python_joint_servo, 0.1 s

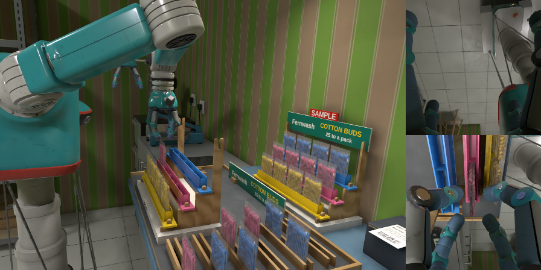R joints 107 62 -89 125 -72 76 132, 351 -169 201, 0 1 -100, -64 77 0, 33, tips 0 -23 123, 23 0 123, 0 24 123, -23 0 123. L joints 97 80 -58 122 -59 103 18, 333 269 321, 0 -1 -100, 62 -78 0, 126, tips 0 73 123, 73 0 123, 0 -73 123, -73 0 123. Torso joints 441. Base. Camera 108 -936 372, 43 88 -21, 90 -43 3
right.servo_j([1.862, 1.087, -1.547, 2.190, -1.252, 1.329, 2.296])
right.gripper.move(0.033)
right.move_thumb(0.000, -0.023, 0.123)
right.move_index(0.023, 0.000, 0.123)
right.move_middle(0.000, 0.024, 0.123)
right.move_ring(-0.023, 0.000, 0.123)
left.servo_j([1.686, 1.398, -1.013, 2.136, -1.033, 1.790, 0.307])
left.gripper.move(0.126)
left.move_thumb(0.000, 0.073, 0.123)
left.move_index(0.073, 0.000, 0.123)
left.move_middle(0.000, -0.073, 0.123)
left.move_ring(-0.073, 0.000, 0.123)
torso.move(0.441)
base.move(0.000, 0.000, 0.000)

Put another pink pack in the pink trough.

right.servo_j([1.861, 1.227, -1.528, 2.264, -1.222, 1.363, 2.235])
right.gripper.move(0.034)
right.move_middle(0.000, 0.023, 0.123)
right.move_ring(-0.024, 0.000, 0.123)
left.servo_j([1.687, 1.396, -1.013, 2.136, -1.033, 1.790, 0.310])
